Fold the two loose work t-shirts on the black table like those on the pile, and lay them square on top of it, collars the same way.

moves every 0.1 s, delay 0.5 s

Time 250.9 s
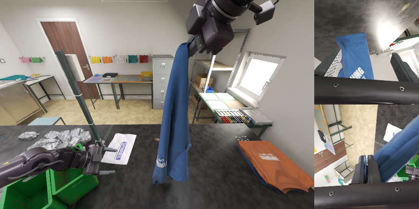C532 R518513337470571564513569429003e595500257 L445636328570564533488465593089e369561240 E500532

R502499498504489490500 L502493500499500499500
R502499498504489490500 L502493500
R502499498504489490500 L503493500
R502499499504489490500 L503493500500500499500
R502499499504489490500 L503493500
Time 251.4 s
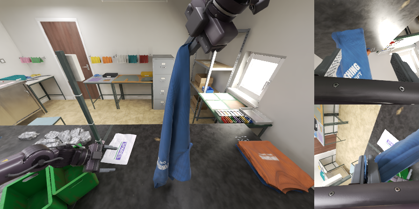C532 R518513337471572563539569439003e594498257 L445633329571563532488466593089e369560240 E500532

R502498498504489490500 L502493500500500499500
R502498498504489490500 L503492500
R502499498504489490500 L503492500499500499500
R502499498504489490500 L503493500
R502499498504489490500 L502493500500501499500
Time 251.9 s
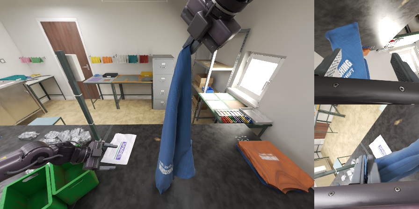C532 R519513337472573562563563455003e593497255 L446630329572562531488468594089e369560240 E500532

R502499499504489490500 L502493500500501499500
R502499499504489490500 L503493500
R502499498504489490500 L503493500499500499500
R502499498504489490500e495496495 L503493500
R502499498504489490500 L502493500500500499500
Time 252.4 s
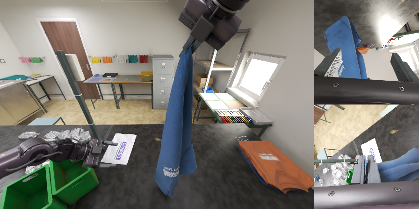C532 R519512337473574562584550477003e591496253 L447626330574561530488469594089e369560240 E500532

R502498498504489490500 L502493500
R501499498504489490500 L503493500500500499500
R501499498504489490500 L503492500
R502499499504489490500 L503493501499500499500
R503498499504489490500 L503493500
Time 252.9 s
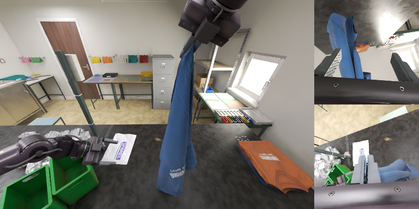C532 R519512337474574562594533499003e590494250 L448622331575560529487470595089e369560241 E500532

R502498498504489490500 L503493500
R502499498503490491500 L502494500500500499500
R502499498503492492500e499501506 L502495499
R502499498503493494500 L502495499
R502499499502494495500 L502495500
